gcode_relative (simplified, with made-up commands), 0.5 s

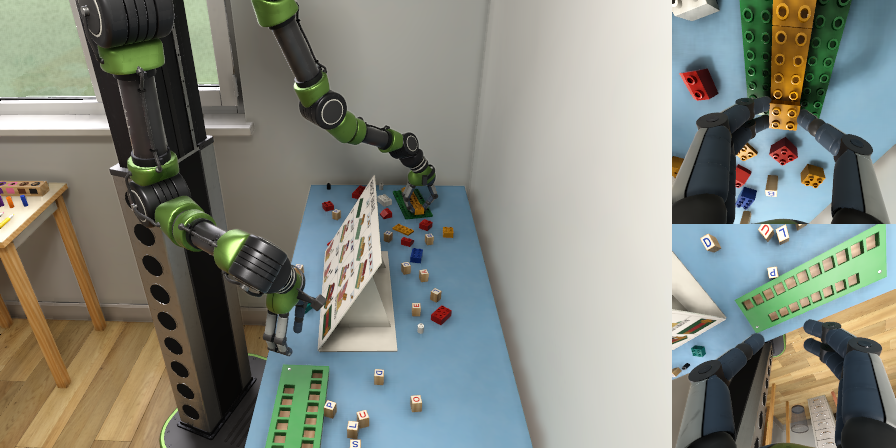R 359 -266 957, 0 0 -100, 0 -100 0, 43, tips 0 -31 145, 12 30 147, -12 30 147. L 358 610 776, -4 -2 -100, 85 52 -5, 25, tips 0 21 144, 12 -21 146, -12 -20 147. Base. Camera 783 -926 1693, -37 77 -53, 91 41 -3

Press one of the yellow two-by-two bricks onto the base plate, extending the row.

T1 G91 G1 X0.0 Y0.0 Z0.0 A0.0 B0.0 C0.0 S44.3
T2 G91 G1 X-0.1 Y-0.3 Z-2.4 A0.0 B0.0 C0.0 S9.8
T2 M100 (thumb) 0.0 0.9 1.7
T2 M100 (index) 0.0 0.9 -1.0
T2 M100 (middle) 0.0 0.9 -1.1
